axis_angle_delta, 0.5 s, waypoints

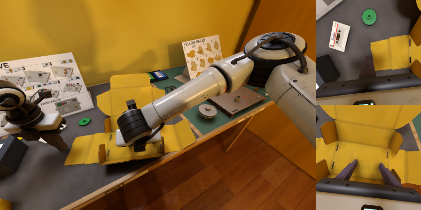R 433 3 18, 42 -1 -91, -2 -100 0, 85. L 459 308 29, 5 0 -100, -4 -100 0, 0. Base. Camera 151 -15 455, 75 -13 -65, -17 -99 0

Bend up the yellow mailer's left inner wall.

right position: 0.0 -0.2 -1.6; rotation: 0.21 0.98 -0.03 1.1; gripper: 8.5
left position: 0.1 -0.1 -1.3; rotation: 0.18 0.72 0.67 0.4; gripper: 0.0
base: 0.0 0.0 0.0
